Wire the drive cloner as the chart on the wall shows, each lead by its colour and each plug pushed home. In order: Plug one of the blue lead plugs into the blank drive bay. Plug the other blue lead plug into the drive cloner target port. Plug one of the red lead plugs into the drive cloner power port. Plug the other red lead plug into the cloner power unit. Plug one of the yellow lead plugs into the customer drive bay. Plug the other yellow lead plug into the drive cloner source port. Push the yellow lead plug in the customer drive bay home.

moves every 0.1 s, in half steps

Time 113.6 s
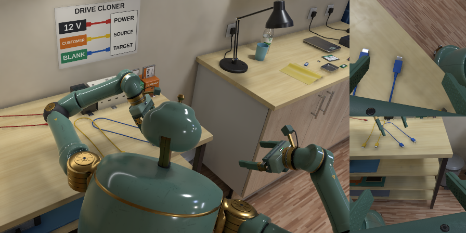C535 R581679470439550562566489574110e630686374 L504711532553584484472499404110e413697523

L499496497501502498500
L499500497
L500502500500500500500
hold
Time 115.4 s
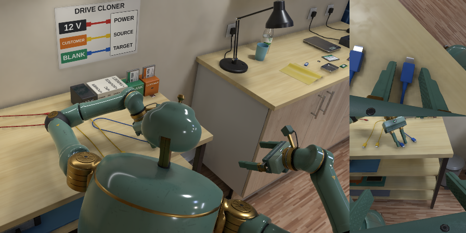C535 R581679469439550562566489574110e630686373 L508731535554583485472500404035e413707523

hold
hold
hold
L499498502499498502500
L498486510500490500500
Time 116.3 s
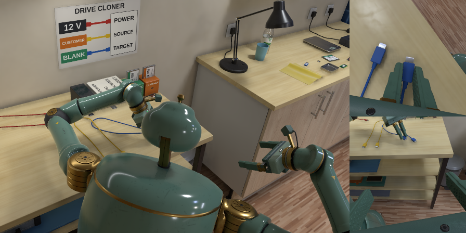C535 R581679469439550562566489574110e630686373 L507724541555583492486500401016e413703523

L491472550502466501500
L493484540502464501500
L494492530502462501500
L496496526503462499500
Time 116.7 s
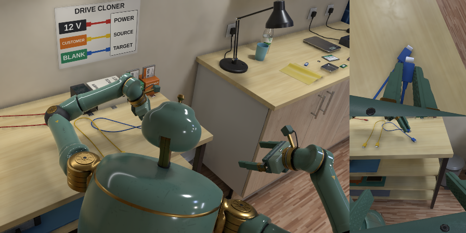C535 R581679469439550562566489574110e630686373 L505718551554584508515500401016e413701523

L495498528503462499500
L492498531500462500500
L491498533500462500500
L492498536502462501500
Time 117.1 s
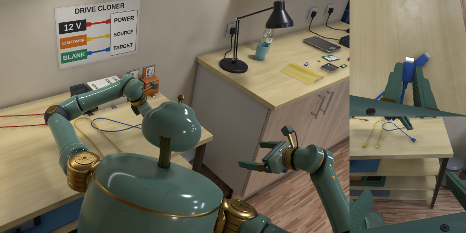C535 R581679469439550562566489574110e630686373 L504718557551583521538500408016e413701523

L492498536502462501500
L490500537502462501500
L490500537500462500500
L490498537500462500500
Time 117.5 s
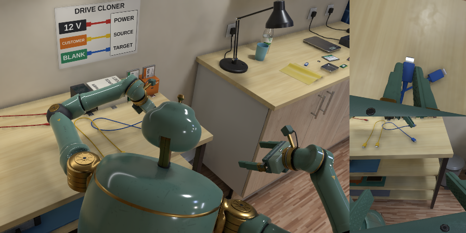C535 R581679469439550562566489574110e630686373 L502718566542583535564500423016e415700524

L490498537502462501500
L490500535502462501500
L488500534502462501500
L488498534502462501500
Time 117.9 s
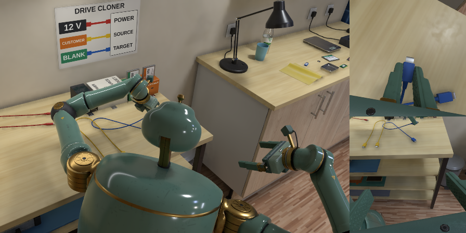C535 R581679469439550562566489574110e630686373 L500718573531583546583500444016e419698526

L488498536502462501500
L488498534502462501500
L488498534502462501500
L488498534502462501500
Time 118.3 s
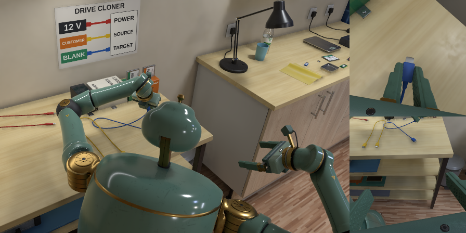C535 R581679469439550562566489574110e630686373 L498718581517583553595500468016e424696528

L488498534500462500500e527474507
L489498532500462500500e527468507
L487498532502460501500e530464506
L487500532502460501500e532470506
